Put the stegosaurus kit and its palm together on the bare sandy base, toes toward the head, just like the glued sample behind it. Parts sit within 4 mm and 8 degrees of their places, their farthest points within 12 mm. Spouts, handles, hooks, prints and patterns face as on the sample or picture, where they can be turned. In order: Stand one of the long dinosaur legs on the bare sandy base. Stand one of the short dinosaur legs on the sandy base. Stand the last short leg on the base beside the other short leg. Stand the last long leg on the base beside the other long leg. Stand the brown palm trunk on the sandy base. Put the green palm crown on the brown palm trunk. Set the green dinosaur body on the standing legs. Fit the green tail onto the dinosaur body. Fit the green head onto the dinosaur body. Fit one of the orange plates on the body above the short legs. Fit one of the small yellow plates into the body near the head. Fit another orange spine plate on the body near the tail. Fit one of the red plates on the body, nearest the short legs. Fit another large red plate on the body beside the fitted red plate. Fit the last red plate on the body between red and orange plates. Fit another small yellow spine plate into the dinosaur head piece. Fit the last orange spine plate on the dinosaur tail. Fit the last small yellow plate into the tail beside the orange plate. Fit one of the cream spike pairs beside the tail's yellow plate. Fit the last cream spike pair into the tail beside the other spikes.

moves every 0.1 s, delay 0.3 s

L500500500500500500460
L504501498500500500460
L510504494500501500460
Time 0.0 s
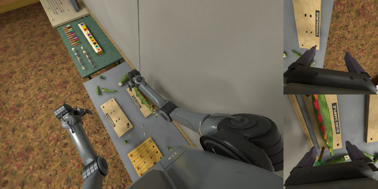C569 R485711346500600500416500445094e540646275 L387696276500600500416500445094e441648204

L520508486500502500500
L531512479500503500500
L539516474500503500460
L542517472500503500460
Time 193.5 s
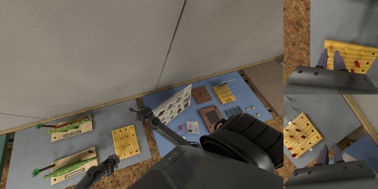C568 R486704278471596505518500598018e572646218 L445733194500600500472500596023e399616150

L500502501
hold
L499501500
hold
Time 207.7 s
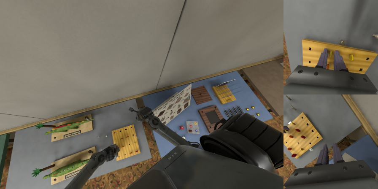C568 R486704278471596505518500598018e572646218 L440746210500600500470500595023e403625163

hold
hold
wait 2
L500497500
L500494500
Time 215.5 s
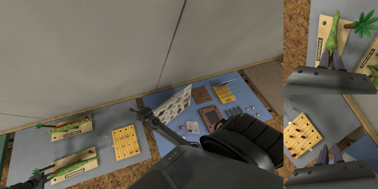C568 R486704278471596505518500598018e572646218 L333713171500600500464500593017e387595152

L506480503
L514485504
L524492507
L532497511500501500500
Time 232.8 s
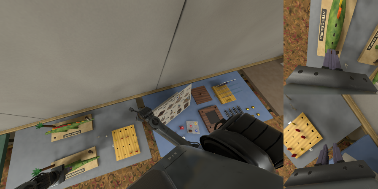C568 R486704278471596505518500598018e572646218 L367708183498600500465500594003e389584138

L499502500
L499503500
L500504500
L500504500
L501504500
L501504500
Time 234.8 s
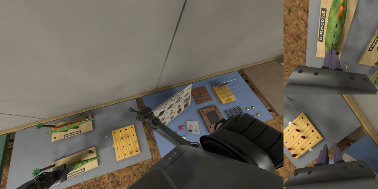C568 R486704278471595505518500598018e572646218 L367712183498600500465499594003e389586139

hold
L503506498
L503507498
L504508498e499503504
Le499502504
hold
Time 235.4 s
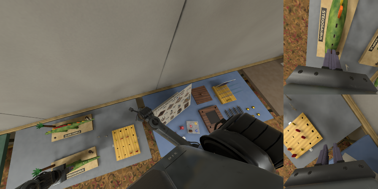C568 R486704278471595505518500598018e572646218 L367712183499600500465500594003e389587139

hold
hold
L503506498
L502504499499500500514
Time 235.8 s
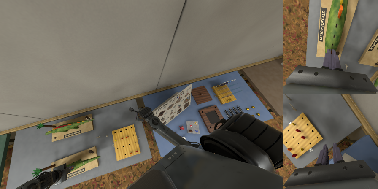C569 R490706279471595505518500598018e576648219 L370714184499600500465500594003e392588140

L500502499
L499500500500500500500
hold
L499499500
L499496501
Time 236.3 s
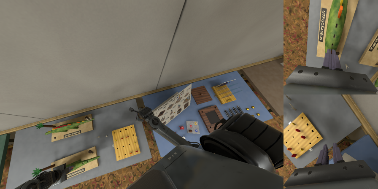C568 R486704278471596505518500598018e572646218 L367712183499600499465500594007e388586140

L500491501
L501485500
L503481501500500500506
L510484506
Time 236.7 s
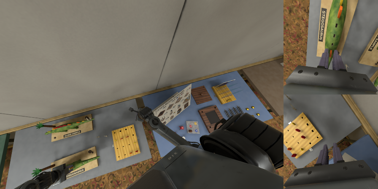C568 R486704278471596505518500598018e572646218 L367711184499600499465500594017e388586139

L520491512
L531501518500501500500
L539508522
L545512525
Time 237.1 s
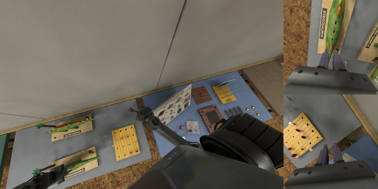C569 R490706279471596505518500598018e576648219 L374706186499600499465500594018e392583138

L546513526500501499500
L546514526
L546514526
L546515526e503529522
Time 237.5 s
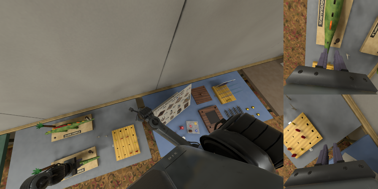C569 R490706279471596505518500598018e576648219 L391709196499600499466500594023e392588141

L546516526500501500500e504529524
L545515526
L546515525
L546516525500501499500
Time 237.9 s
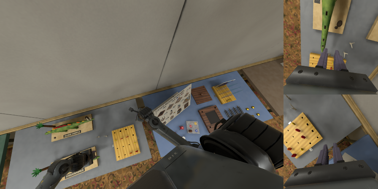C568 R486704278471596505518500598018e572646218 L408714207499600499467500594023e389598148

L545516526
L544515525
L542514524
L536515520
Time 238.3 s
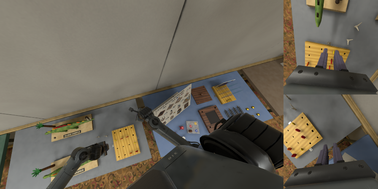C568 R486704278471596505518500598018e572646218 L428721219500600499469501595023e394613160

L528515515501501500500
L518514509
L510513506
L504511504
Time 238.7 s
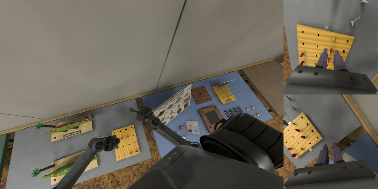C568 R486704278471596505518500598018e572646218 L445727229500600500469500595023e402625172

L501509501
L500506499
L500504499
hold
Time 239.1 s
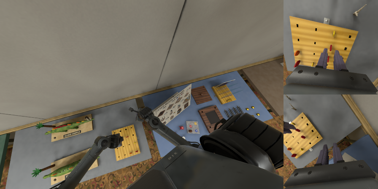C568 R486704278471596505518500598018e572646218 L449733231500600500470500595023e407629176

hold
hold
L500503500
L500507500
L500512500e502502506
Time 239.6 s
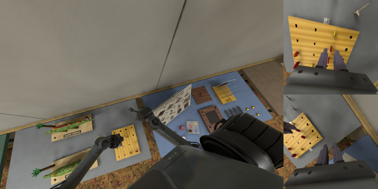C568 R486704278471596505518500598018e572646218 L449734231500600500470500595023e407630176

L500516501
L500515501
L501513500
L500510500
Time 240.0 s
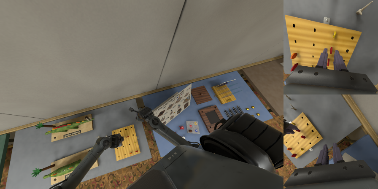C568 R486704278471596505518500598018e572646218 L449738231500600500470500595023e408630177

L500506500
hold
hold
L500500500500500500477
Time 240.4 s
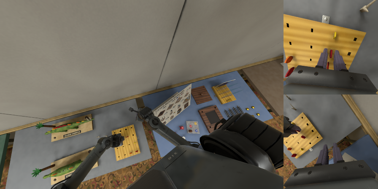C568 R486704278471596505518500598018e572646218 L449744231500600500470500595023e410632178

hold
hold
hold
hold
hold
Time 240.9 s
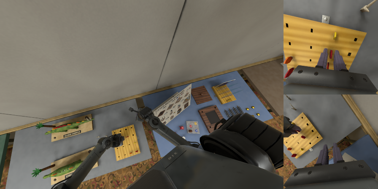C568 R486704278471596505518500598018e572646218 L449744231500600500470500595020e410632179

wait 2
L500497500
L500493500
L498487499
L496482498
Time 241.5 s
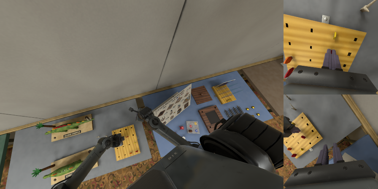C568 R486704278471596505518500598018e572646218 L449744231500600500470500595003e410632179

L489479494
L480478490
L469478484
L462479479
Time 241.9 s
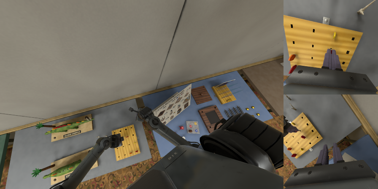C568 R486704278471596505518500598018e572646218 L448738231500600500470500595003e408630177

L458478477
L456478477499499500500
L455478477
L455478476500499500500
